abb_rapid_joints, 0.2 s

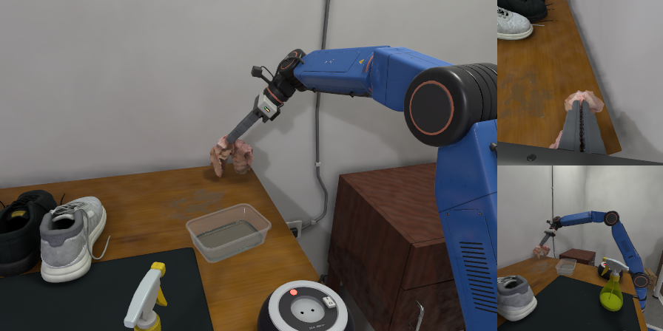R joints 83 27 74 -138 -64 -77, 538 -914 133, 63 -22 -74, -34 -94 -1, 3. Camera 772 84 562, -25 -86 -45, -96 27 1
MoveAbsJ [83.1,26.8,74.4,-137.9,-64.0,-77.3], vmax, fine, tool0;
g_MoveTo 3.1;

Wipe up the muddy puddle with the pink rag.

MoveAbsJ [82.1,26.7,78.8,-136.5,-60.2,-79.7], vmax, fine, tool0;
g_MoveTo 4.9;
